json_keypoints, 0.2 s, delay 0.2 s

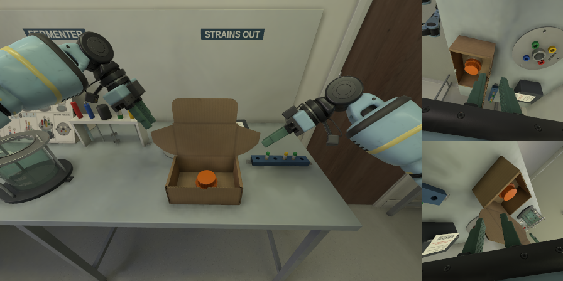R 604 -167 991, 2 72 -69, -83 40 39, 28. L 646 191 1033, -5 -46 -89, 100 -5 -3, 24. Base. Head 0 36. Camera 218 0 1275, 81 0 -59, 0 -100 0
{"right": {"points": [601.7, -253.4, 1074.3, 624.4, -176.8, 981.6, 584.4, -157.5, 1000.3]}, "left": {"points": [652.1, 245.7, 1139.5, 668.5, 189.5, 1032.4, 624.4, 191.7, 1033.7]}, "base": [0.0, 0.0, 0.000], "head": [0.003, 0.629]}

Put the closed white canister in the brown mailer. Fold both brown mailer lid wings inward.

{"right": {"points": [632.8, -244.9, 1101.2, 656.0, -170.7, 1007.1, 612.0, -167.5, 1009.2]}, "left": {"points": [652.1, 245.8, 1139.6, 668.5, 189.6, 1032.6, 624.4, 191.7, 1033.8]}}
